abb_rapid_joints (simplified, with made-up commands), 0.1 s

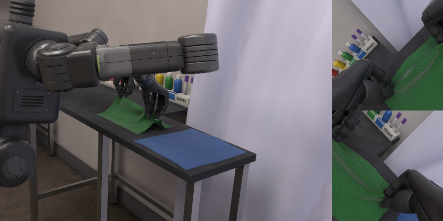R joints 111 40 -107 128 54 -70 85, 452 -89 52, 0 0 -100, 98 21 0, 0, tips 16 38 127, 23 53 127, 3 52 128, -13 47 122, -28 49 109. L joints 86 40 -73 127 51 -90 69, 455 87 78, 0 0 -100, -98 22 0, 3, tips 15 -42 124, 22 -55 126, 4 -65 124, -13 -55 121, -28 -56 110. Torso joints 192. Base. Camera -374 -1076 445, 64 71 -28, 75 -65 7
T_ROB_R: MoveAbsJ [111.3,40.0,-107.5,127.9,53.8,-69.7,85.4], v10, fine, tool0;
T_ROB_R: g_MoveTo 0.0;
T_ROB_R: Set_thumb [15.6,38.0,126.6];
T_ROB_R: Set_index [22.6,53.2,126.5];
T_ROB_R: Set_middle [3.1,52.2,128.1];
T_ROB_R: Set_ring [-12.7,47.5,121.9];
T_ROB_R: Set_little [-27.7,48.8,109.1];
T_ROB_L: MoveAbsJ [85.5,39.8,-73.5,127.2,51.3,-90.0,69.1], v10, fine, tool0;
T_ROB_L: g_MoveTo 3.0;
T_ROB_L: Set_thumb [14.9,-42.0,124.0];
T_ROB_L: Set_index [21.8,-55.0,126.0];
T_ROB_L: Set_middle [4.3,-65.0,124.4];
T_ROB_L: Set_ring [-12.7,-55.1,121.4];
T_ROB_L: Set_little [-27.5,-56.4,109.6];
Set_torso [191.7];
Set_base [0.0,0.0,0.0];

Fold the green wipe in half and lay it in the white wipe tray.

T_ROB_R: MoveAbsJ [113.2,40.1,-106.1,128.1,56.6,-70.9,84.1], v100, fine, tool0;
T_ROB_R: Set_thumb [16.9,60.9,119.4];
T_ROB_R: Set_index [20.4,40.5,122.2];
T_ROB_R: Set_middle [4.2,43.2,123.6];
T_ROB_R: Set_ring [-12.7,48.2,121.9];
T_ROB_R: Set_little [-27.3,49.2,109.3];
T_ROB_L: MoveAbsJ [86.7,39.5,-72.7,127.3,52.6,-90.9,68.6], v50, fine, tool0;
T_ROB_L: g_MoveTo 0.6;
T_ROB_L: Set_thumb [16.5,-55.4,118.9];
T_ROB_L: Set_index [20.5,-44.4,122.1];
T_ROB_L: Set_middle [4.2,-65.7,124.5];
T_ROB_L: Set_ring [-12.7,-55.7,121.5];
T_ROB_L: Set_little [-27.4,-56.3,109.6];
Set_base [0.0,-0.1,0.0];
